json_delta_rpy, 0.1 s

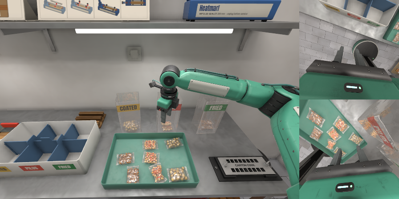R 554 -155 1042, 1 -1 -100, 74 -67 1, 48. L 329 471 1125, 15 0 -99, 2 -100 0, 36. Base. Head -9 34. Camera 142 -12 1438, 81 -12 -57, -15 -99 0

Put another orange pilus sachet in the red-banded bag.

{"right": {"position": {"x": -14.3, "y": 5.7, "z": -12.4}, "rotation": {"roll": 0.2, "pitch": 0.2, "yaw": -3.9}}}
